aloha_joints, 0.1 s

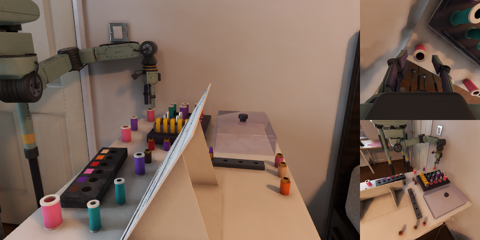R joints -99 101 84 94 -101 -96 -28, 559 414 95, 0 0 -100, 53 -84 0, 58. Torso joints 591. Base. Camera 925 -797 377, -18 94 -28, 98 18 -1
[-1.728, 1.755, 1.458, 1.639, -1.762, -1.670, -0.495, 0.48, 0.591, 0.000, 0.000, 0.000]

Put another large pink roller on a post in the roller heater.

[-1.736, 1.732, 1.473, 1.662, -1.741, -1.654, -0.514, 0.48, 0.591, 0.000, 0.000, 0.000]
